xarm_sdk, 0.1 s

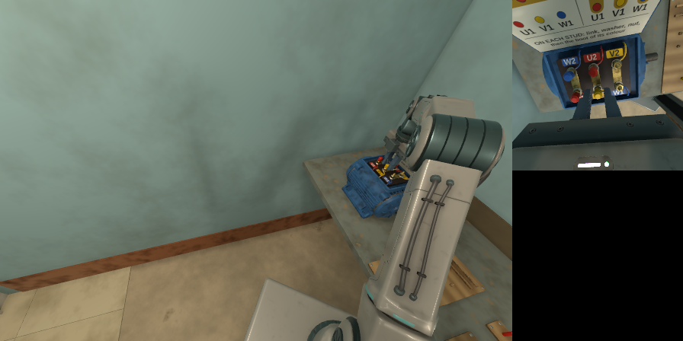R 681 -75 223, 0 -1 -100, -85 -52 0, 21. Base. Camera -2 181 750, 64 26 -73, 38 -92 0
arm.set_servo_cartesian([680.6, -74.9, 222.6, 179.9, -0.5, -58.5])
arm.set_gripper_position(162)
base.move(0.0, 0.0, 0.0)

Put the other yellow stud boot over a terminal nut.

arm.set_servo_cartesian([680.1, -75.1, 226.3, 179.9, -0.5, -58.5])
arm.set_gripper_position(216)
